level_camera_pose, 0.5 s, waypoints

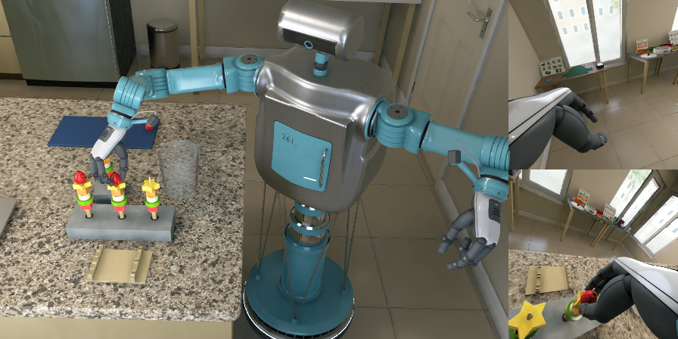R -331 809 976, 11 99 -10, -71 1 -70, 22, tips 15 25 124, 22 62 126, 4 62 125. L 399 700 636, -49 87 -6, -13 0 99, 14, tips 15 -27 124, 15 -67 125, 7 -44 74. Base. Camera 991, 2 62 79, 100 -4 0
R417702494511599490429501430022t500500500i500500500m500500500 L600675409451587494487500599014t500500500i500500500m500500500 B500500500

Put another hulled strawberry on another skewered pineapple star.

R417700494510599489429499430027t500497500i500503500m500503500 L600675409450586494488500599014i500501500
